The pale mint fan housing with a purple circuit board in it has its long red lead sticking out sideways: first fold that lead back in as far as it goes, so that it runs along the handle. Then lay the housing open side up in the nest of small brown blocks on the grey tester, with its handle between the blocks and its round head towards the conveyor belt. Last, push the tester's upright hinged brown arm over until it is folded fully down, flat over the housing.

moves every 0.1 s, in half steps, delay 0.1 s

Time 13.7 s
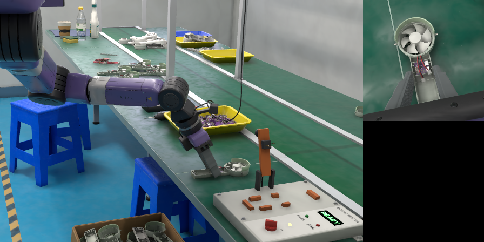C518 R530651603545588515533500405037e415590602

R500470498
R500456498
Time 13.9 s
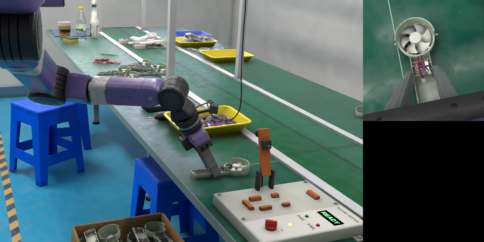C518 R530649603545588516533500405037e415589602

R500450498
R500454498
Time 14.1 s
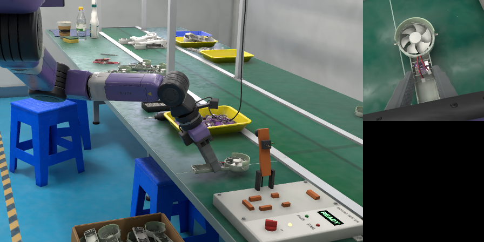C518 R530645603545588516533500405037e415586604

R502464500
R502480498
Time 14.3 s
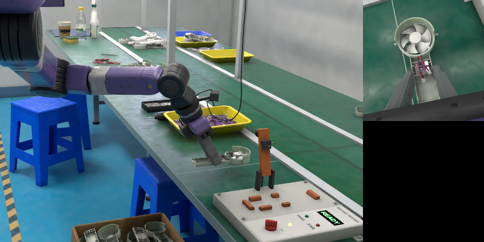C518 R530640603545588516533500406037e415584605

R500492498
hold
